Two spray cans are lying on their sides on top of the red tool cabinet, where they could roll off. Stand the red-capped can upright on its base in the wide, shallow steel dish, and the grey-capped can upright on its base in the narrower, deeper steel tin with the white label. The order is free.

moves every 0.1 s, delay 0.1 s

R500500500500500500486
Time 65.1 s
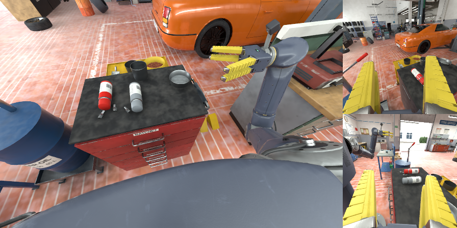C556 R539556341401507492493506600110e608629309 L348523297514507599599497487110e343599206

R493502504500501499500
R483504512499503498500
R472506519497506496500
R464509523496508495500
R458511524496511494500e482497516
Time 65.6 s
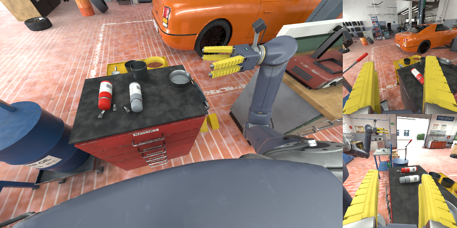C556 R530558346401511498499509600096e606629312 L348523297514507599599497487110e343599206

R454513524496513492500e479497518
R453513522495514491500e480494520
R453514520495514491500e479493520
R453516517494515491500e477492520
R453517514494515491500e475490521
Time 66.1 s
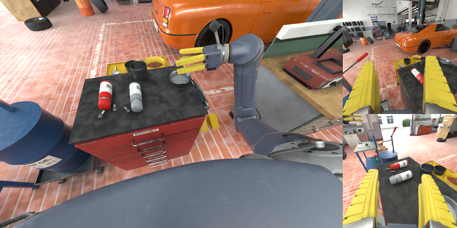C556 R505565358405527518523517596096e595626322 L348523297514507599599497487110e343599206

R454518511494515490500e473488523
R455518508494515490500e471486523
R461517504495515491500
R468515502496513492500e483481521
R472513501496511493500e499467526
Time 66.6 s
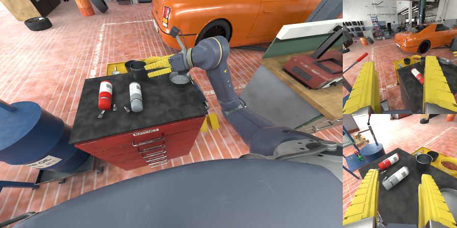C556 R482575363419544537550520584096e581620334 L348523297514507599599497487110e343599206

R475512500496509494500e515447532
R480511499497508494500e523433534
R484511499497507495500e519425532
R484511499496507495500e511421529
R484511498496507495500e500419525
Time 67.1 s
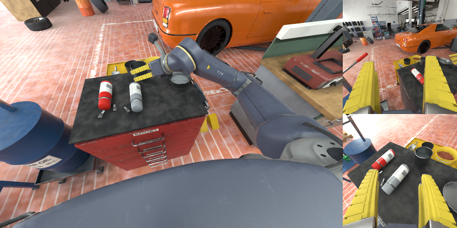C556 R470581363431555547565519574096e586592349 L348523297514507599599497487110e343599206

R485511498496507495500e490422520
R486512498496508495500e480431515
R486513498496508494500e471445511
R482516497495510492500e458458509
R479520496494513491500e446471507
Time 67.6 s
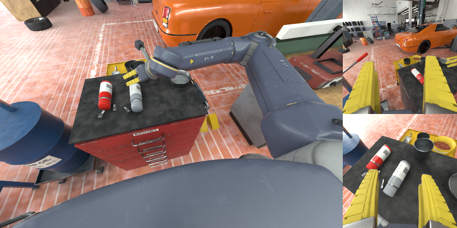C556 R462588362444564553577516562096e578555360 L348523297514507599599497487110e343599206

R478523495494515490500e442478504
R481524495494515490500e443475500
R485523496494514490500e449474497
R488522498494513491500e455479495
R491521499495511492500e462484494
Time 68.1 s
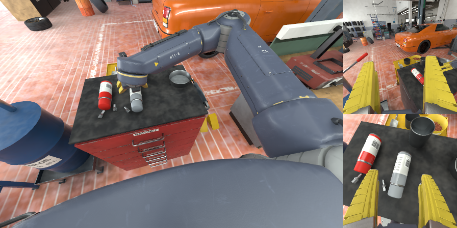C556 R452600360471578556592507538096e550541361 L348523297513507599599497487110e343599206

R493520500496510493500e469488494
R496520501497507495500e477491495
R497519502498504497500e485494496
R499511502e493497498
hold
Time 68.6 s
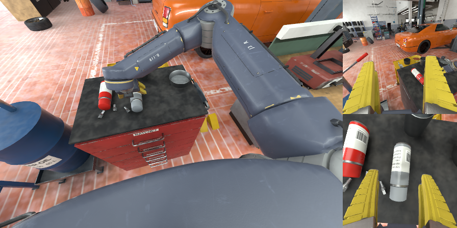C556 R449611360486583554597500525096e534535358 L348523297514507599599497487110e343599206

hold
hold
R499510502
R499520504502500501500
R499526505503501501500e493510500
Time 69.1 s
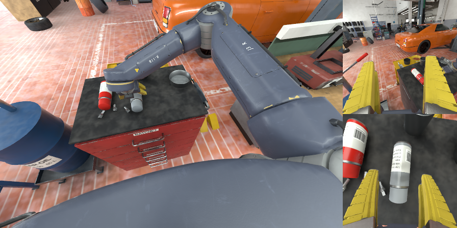C556 R449614361486583554597500525096e534536358 L348523297514507599599497487110e343599206

R500526504e490505498
R500524504502500500500e493507499
R500520505e497511500
R500515503e499511501
R500510502e500508501
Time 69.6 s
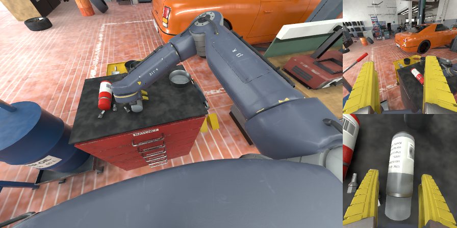C556 R449626364486581558597500524096e530541358 L348523297514507599599497487110e343599206

R500506501e501505500
Re501502500
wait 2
R500500500500500500460
R500500500500500500460
R500500500500500500460
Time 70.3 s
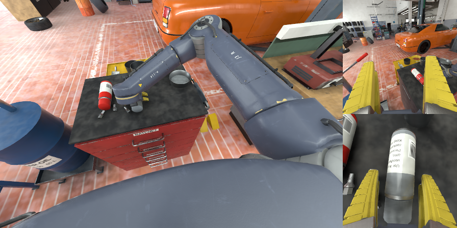C556 R449628364486581557597500524096e530544358 L348523297514507599599497487110e343599206

hold
R500500500500500500460
R500500500500500500471
hold
hold
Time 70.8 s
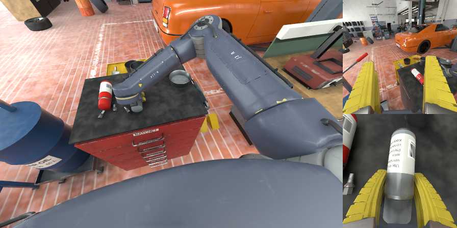C556 R449628364486580558597500524062e530544358 L348523297514507599599497487110e343599206

R499497500497500500500
R499492500492501499500
R498488500488502499500
R496485500485504500500
R494484500483506502500
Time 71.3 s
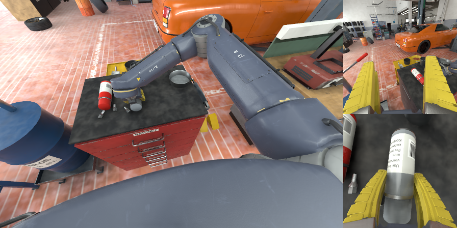C556 R449625364487586550597501523061e533543359 L348523297514507599599497487110e343599206

R492484501483508504500
R492485502485510506500
R491487503486511507500
R491488503487512507500
R491489504487512508500
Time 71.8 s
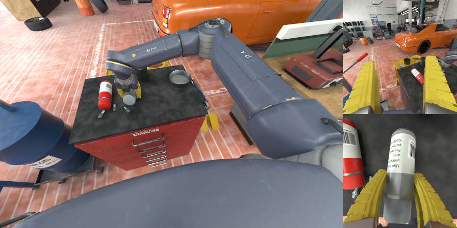C556 R444618364486596524599513505061e537546360 L348523297514507599599497487110e343599206

R491490504488513508500
R492491505489514508500
R491492506490514508500
R492492507490514509500
R493492507490514509500
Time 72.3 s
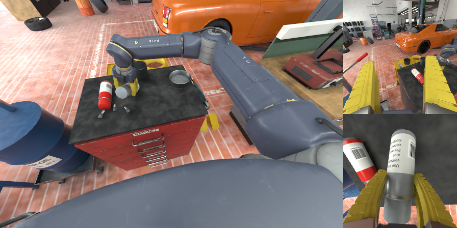C556 R440613367476597508594525476061e540553360 L348523297514507599599497487110e343599206

R493493507491514509500
R493493508491515509500
R494493508491515509500
R495494509492515509500
R496494510492515509500
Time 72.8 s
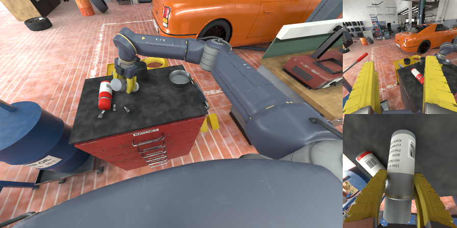C556 R436609371462592499579532447061e544561360 L348523297514507599599497487110e343599206

R497493510492515508500
R497492510493516509500
R497484511493516509500
R499473514493516509500
R500465519493516508500
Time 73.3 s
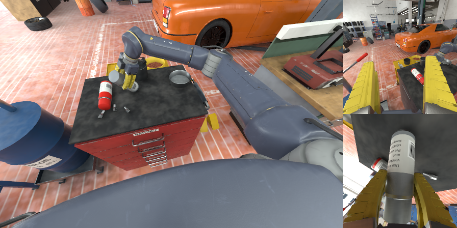C556 R434604376447585500554533423060e548570359 L348523297514507599599497487110e343599206

R502462524493516508500
R503463530493516508500
R504467534494516508500
R505471537494516508500
R506475539494516509500
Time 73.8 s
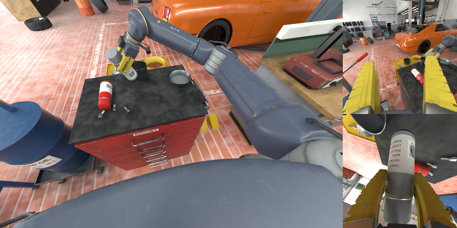C556 R435586391436577506524527407060e551566360 L348523297514507599599497487110e343599206

R507479540494516509500
R508484540494517508500
R508487538494517508500
R508491536495517508500
R508495532495517507500
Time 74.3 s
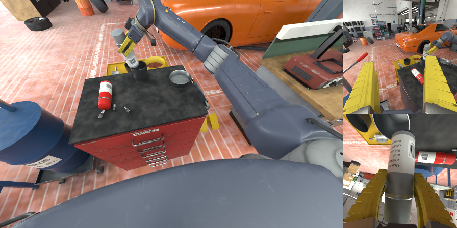C556 R439576412429568518491516402060e551566360 L348523297514507599599497487110e343599206

R508498527495516507500
R508500522495515507500
R508502516496514506500
R506503510497511505500
R504503506497508504500
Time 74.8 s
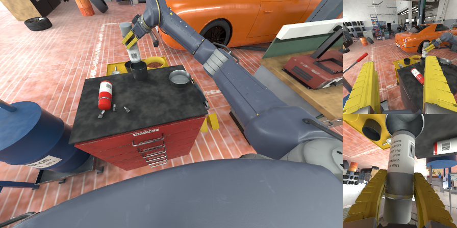C556 R443575425428561532462504408060e551570359 L348523297514507599599497487110e343599206

R503503503498505502500
R501501501499503501500
hold
hold
hold
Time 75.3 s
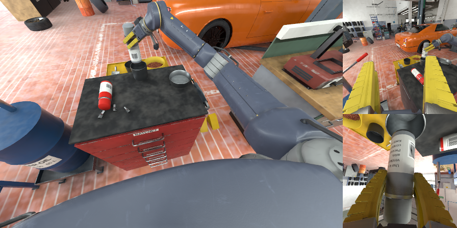C556 R444576427428559537454499411060e552573359 L348523297514507599599497487110e343599206

R501509499501500500500
R501521499
R501529499
R501529499500499500500
R501528499
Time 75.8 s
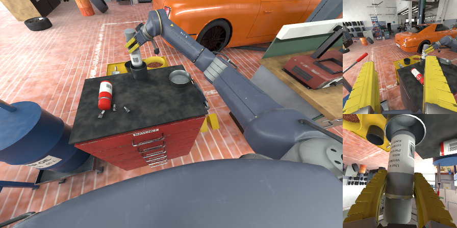C556 R444584427428559537454500411060e553579358 L348523297514507599599497487110e343599206

R501528500
R500526500e503513496
R500523499
R501519499
R501515500
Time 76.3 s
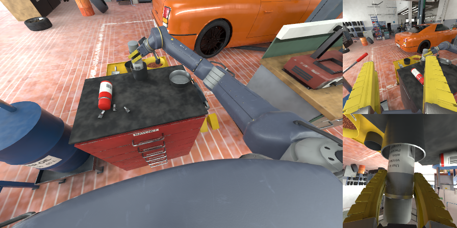C556 R444599427428559537454500411060e554587355 L348523297514507599599497487110e343599206

R500510500
R500507499
R500503499
hold
hold
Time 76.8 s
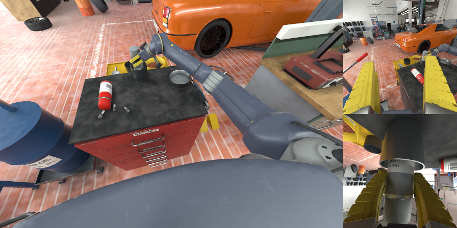C556 R445604427428559537454500411060e554590354 L348523297514507599599497487110e343599206

R500500500500500500533
R500499500
hold
hold
hold
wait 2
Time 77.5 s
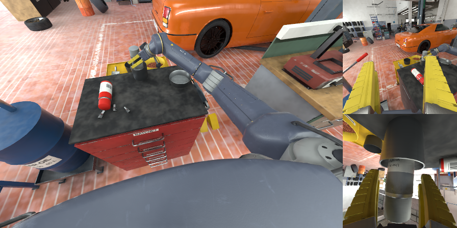C556 R445604427428559537454500411096e554590354 L348523297514507599599497487110e343599206

R510492495
R522483489
R532474485
R534470483501499499500
R527464484503496496500
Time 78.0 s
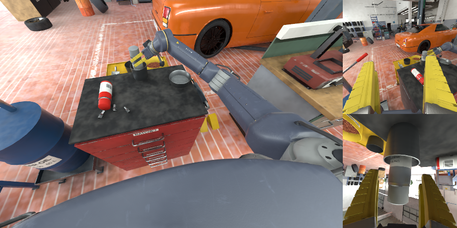C556 R452597423428559537454500411097e563589354 L348523297514507599599497486110e343599206

R518460487505492493500
R508463490507489490500
R502468490509488488500
R497472489509487487500
R494474488509487488500
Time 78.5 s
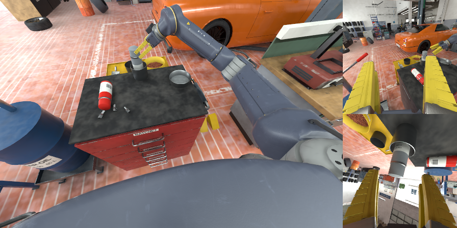C556 R461579416432564535468516407097e572573358 L348523297514507599599497487110e343599206

R492477487509487488500
R490479486509488488500
R487481485509488488500
R485484483509488488500
R484487483509488488500
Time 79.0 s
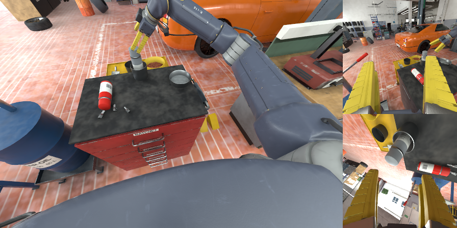C556 R456567408439573531496537407097e567556361 L348523297514507599599497487110e343599206

R483489482509487488500
R481491482509488488500
R480493482509488488500
R479496481509488488500
R478498481510488488500
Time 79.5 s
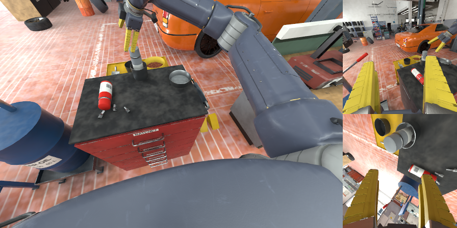C556 R447561399449580532526550417097e556541361 L348523297514507599599497487110e343599206

R477500481510488488500
R476502481509488488500
R476505481509488488500
R476507481509488488500
R476509482509488488500
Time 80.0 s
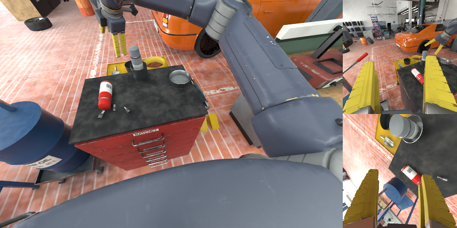C556 R434562389460584536555554436097e542530359 L348523297514507599599497487110e343599206

R476510483509487488500
R476513483509487488500
R477515483510488489500
R477518484510488489500
R478520485510488488500
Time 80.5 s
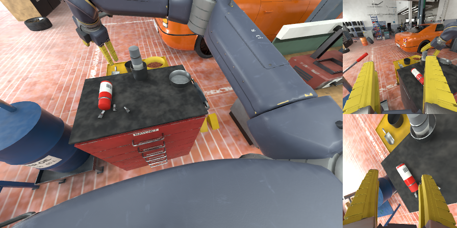C556 R421568380470585543579548461097e525524354 L348523297514507599599497487110e343599206

R479522486509488488500
R480524487509488488500
R481526489509488489500
R482528490510488489500
R485530492510488488500
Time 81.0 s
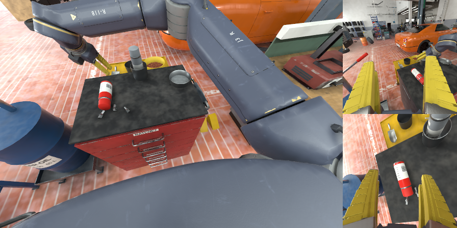C556 R410581373478583552594533488097e509524347 L348523297514507599599497487110e343599206

R487532493509487488500
R488533495509488489500
R491533497509489490500
R493532498508490490500
R496530500507491492500
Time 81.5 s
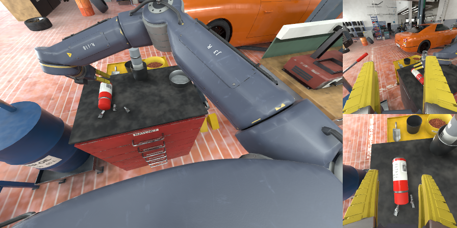C556 R403598369482577561598512513097e496530341 L348523297514507599599497487110e343599206

R497526500505493494500
R499522501503495496500
R499512501502498498500
R500504500
R500500499500500500500
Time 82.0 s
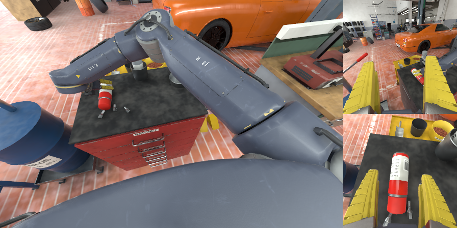C556 R402610370483573566597500525097e492536339 L348523297514507599599497487110e343599206

R500500500
R500501501
R499509503501500500500
R499518506502500501500
R498525507503500501500
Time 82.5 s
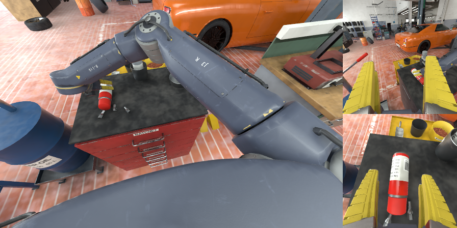C556 R401613371483573566597500525097e491540339 L348523297514507599599497487110e343599206

R498525508503500501500
R498522506
R499519505
R499514504
R499510503
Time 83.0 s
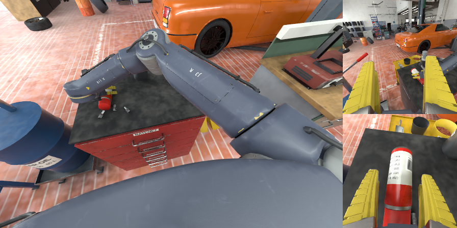C556 R401624374483571569597500525097e490547339 L348523297514507599599497487110e343599206

R500505502
hold
hold
hold
R500500500501500500460
R500500500501500500460
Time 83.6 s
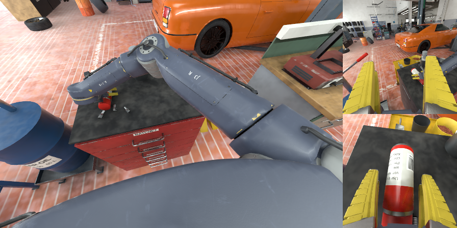C556 R401627375482570569597500525097e489550338 L348523297514507599599497487110e343599206

R500500500500500500460
R500500500
hold
R500500500500500500461
hold
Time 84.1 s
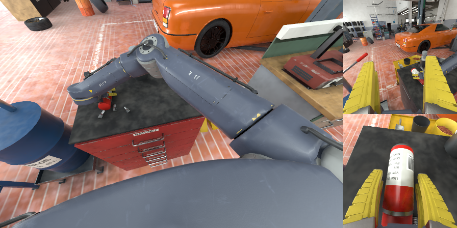C556 R401627375482570569597500525075e489550338 L348523297514507599599497487110e343599206

hold
hold
hold
R501493500500498499500
R503482500500496496500
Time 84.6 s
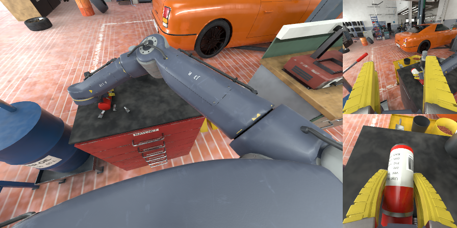C556 R401627375482570569597500525059e489550338 L348523297514507599599497487110e343599206

R507474502500493492500
R510473503500490489500
R513477504499488487500
R516479505499487486500
R518480506500487486500
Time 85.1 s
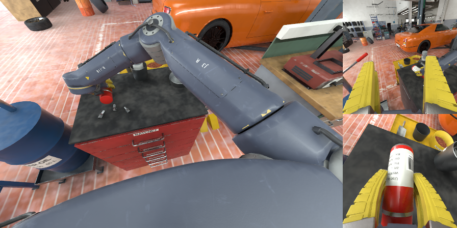C556 R406615376483574566589483541059e494538341 L348523297514507599599497486110e343599206

R521481507500487486500
R524482508500487486500
R526483509500488486500e518473505
R528484509500488486500e519474504
R529484509499487486500e521476504
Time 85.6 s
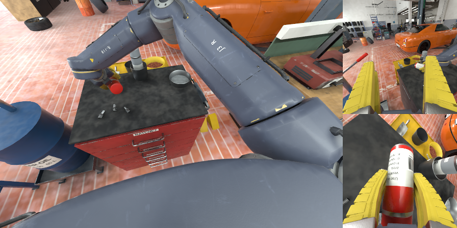C556 R418606380487577562570462561059e503525344 L348523297514507599599497486110e343599206

R531485510499487486500e523477505
R533486511500487486500e523478504
R534487511500487486500e523479503
R535488511500488486500e523480502
R536489512500488486500e524481502
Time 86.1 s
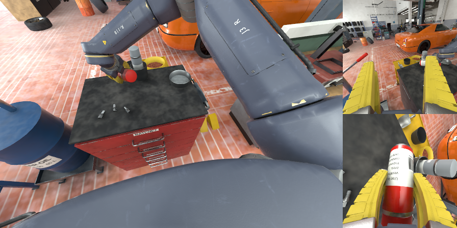C556 R435599386492580560540448575059e515513346 L348523297514507599599497486110e343599206

R536489512500488486500e524481501
R537490512499487486500e524482500
R538490512500487486500
R539491513500488486500
R538492512500488486500
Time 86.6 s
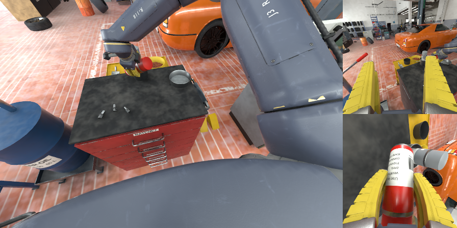C556 R455594392499581559507442581059e529503347 L348523297514507599599497486110e343599206

R538493512500487486500
R538494513500487486500
R537494513500488486500e526495502
R536495512500488486500e528500504
R536496512500487486500e529503505
